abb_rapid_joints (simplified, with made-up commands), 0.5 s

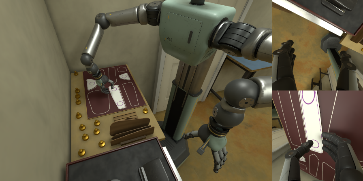R joints 75 55 -111 87 -71 11 140, 378 -362 917, -38 12 -92, 87 -28 -40, 24, tips 0 -22 145, 23 20 147, 0 20 146, -23 20 147. L joints 128 75 -136 128 -78 2 -131, 380 382 1115, -1 0 -100, 0 -100 0, 126, tips 0 76 145, 23 -74 147, 0 -74 147, -23 -74 147. Torso joints 921. Base. Camera 758 417 1676, -47 -57 -67, -78 63 2
T_ROB_R: MoveAbsJ [74.7,54.6,-111.1,87.4,-71.3,10.6,139.7], v10, fine, tool0;
T_ROB_R: g_MoveTo 23.7;
T_ROB_R: Set_thumb [0.0,-21.6,144.8];
T_ROB_R: Set_index [23.0,19.9,146.6];
T_ROB_R: Set_middle [0.0,19.8,146.4];
T_ROB_R: Set_ring [-23.0,19.8,146.6];
T_ROB_L: MoveAbsJ [127.9,74.9,-135.6,127.8,-77.7,2.3,-130.7], v10, fine, tool0;
T_ROB_L: g_MoveTo 126.1;
T_ROB_L: Set_thumb [0.0,75.7,144.9];
T_ROB_L: Set_index [23.0,-74.1,146.5];
T_ROB_L: Set_middle [0.0,-74.1,146.5];
T_ROB_L: Set_ring [-23.0,-74.1,146.5];
Set_torso [921.4];
Set_base [0.0,0.0,0.0];

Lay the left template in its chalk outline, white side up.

T_ROB_R: MoveAbsJ [74.0,62.4,-110.2,103.6,-64.7,-5.0,145.6], v150, fine, tool0;
T_ROB_R: g_MoveTo 64.3;
T_ROB_R: Set_thumb [0.0,-42.9,145.0];
T_ROB_R: Set_index [23.0,41.5,146.7];
T_ROB_R: Set_middle [0.0,41.4,146.5];
T_ROB_R: Set_ring [-23.0,41.3,146.8];
Set_base [-0.1,-0.1,0.0];
